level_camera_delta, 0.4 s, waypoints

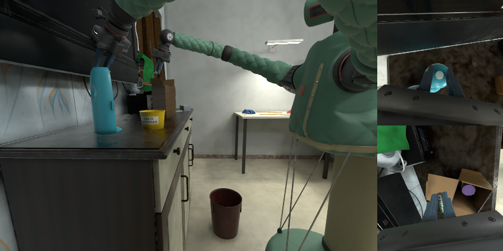R -195 -155 1096, -34 94 2, 94 34 -8, 13. L -309 -114 627, -60 72 34, 49 0 87, 28. Base. Camera 1077, 0 17 98, 100 2 0

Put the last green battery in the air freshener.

R498488383523454534488 L498516500499500498501 B500500500
